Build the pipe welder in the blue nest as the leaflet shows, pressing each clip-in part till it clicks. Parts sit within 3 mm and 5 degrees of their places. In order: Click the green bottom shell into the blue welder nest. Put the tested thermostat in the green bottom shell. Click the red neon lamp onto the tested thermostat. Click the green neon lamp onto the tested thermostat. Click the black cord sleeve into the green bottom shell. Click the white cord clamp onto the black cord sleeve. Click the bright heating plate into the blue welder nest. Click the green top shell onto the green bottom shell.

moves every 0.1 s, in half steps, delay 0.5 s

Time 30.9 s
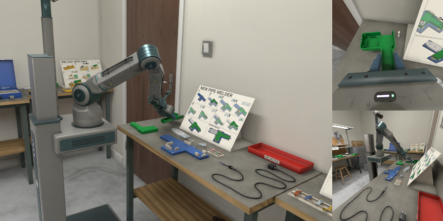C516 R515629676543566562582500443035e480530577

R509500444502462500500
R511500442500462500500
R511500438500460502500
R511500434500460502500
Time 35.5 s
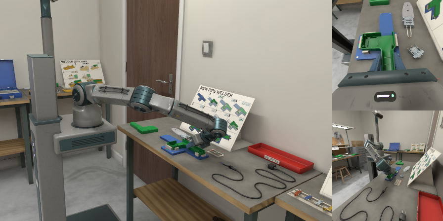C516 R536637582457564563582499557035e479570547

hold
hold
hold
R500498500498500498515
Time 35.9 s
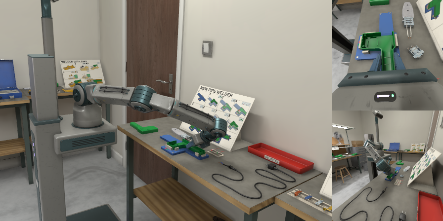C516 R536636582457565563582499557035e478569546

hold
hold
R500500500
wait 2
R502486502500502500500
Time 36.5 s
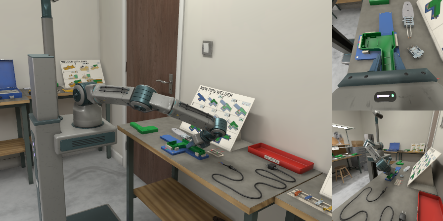C516 R536636582457565563582499557050e478569546

R504472504500506500500
R510468510500518500500e484478484
R516476516498530500503e476476476
R522484520498538500500e476476474
R522490522498540500500e474476474
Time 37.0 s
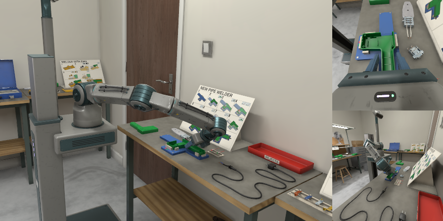C516 R536636582458566562582499557050e478568546

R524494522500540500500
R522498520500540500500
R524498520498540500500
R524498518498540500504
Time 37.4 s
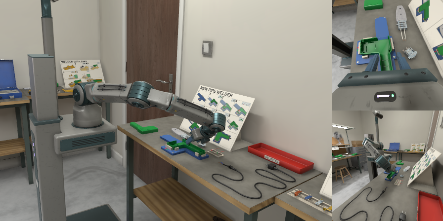C516 R538630585467566567590499544053e474563542

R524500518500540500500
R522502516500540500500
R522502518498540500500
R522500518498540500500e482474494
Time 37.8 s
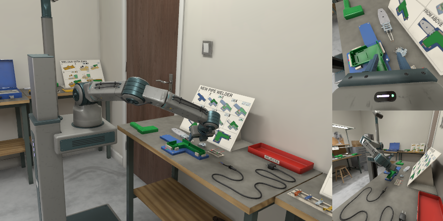C516 R543629589488567574599500517053e469558538

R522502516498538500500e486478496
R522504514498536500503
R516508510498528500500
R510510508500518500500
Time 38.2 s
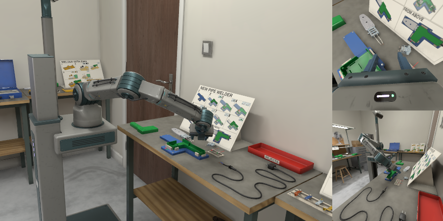C516 R548629593506567574600500492057e466554536

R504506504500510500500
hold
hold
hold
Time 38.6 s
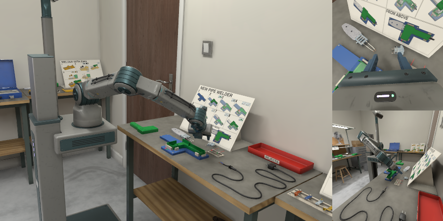C516 R552630596526568569594501465059e463548536

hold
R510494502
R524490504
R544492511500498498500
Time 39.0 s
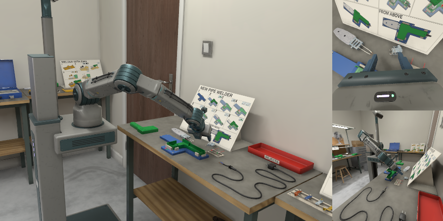C516 R554631597532568566590501456060e463547536

R558498513
R550506511
R532510506
R514508502
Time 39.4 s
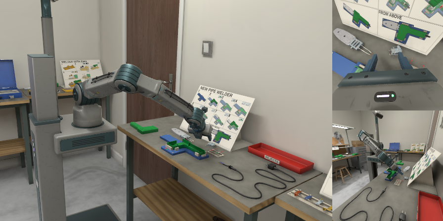C516 R556630597532568566590500456060e464547538

hold
hold
hold
hold
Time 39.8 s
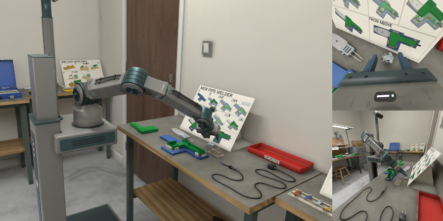C516 R565631599531568566590500457060e471551543

R502510508500500500467
R506522516500500500460
R506530514
R502530508
R500520502
hold
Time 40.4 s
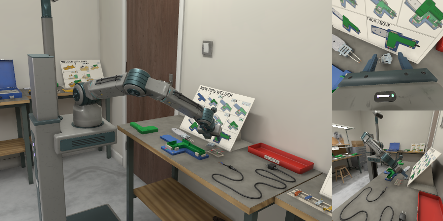C516 R566631599532568566590500457060e472552543

hold
hold
hold
R500500500500500500480
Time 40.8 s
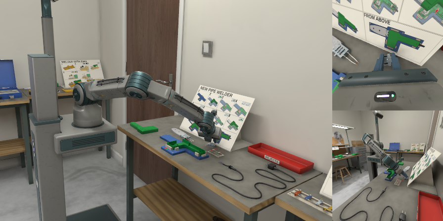C516 R567637602531568566590500457020e473555544

hold
hold
hold
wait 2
R498486500e496492498
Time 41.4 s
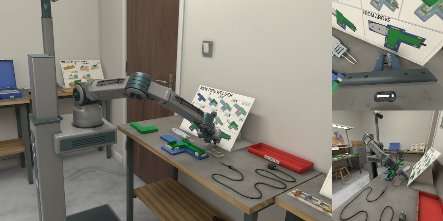C516 R567637602531568566590500457006e474556544

R496468498500502500500e488480494
R478448492498508500500e470452486
R458440486500516500500e450428477
R432450477500522500500e430422467
R416470471500528500500
R406488467500532500500
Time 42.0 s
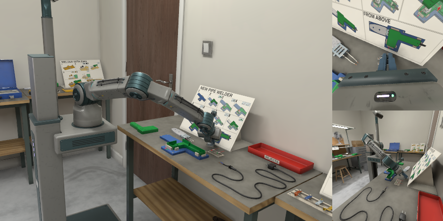C516 R567635601532568566590500457005e473554544

R402494467500534502500
R402500467500532502500
R404502467500532500500
R408504467502532500500
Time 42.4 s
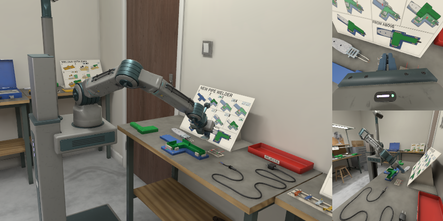C516 R554625597542568560582499443005e459539538

R416508469500528500500
R440514479500520500500
R464518490500512500500
R484514496
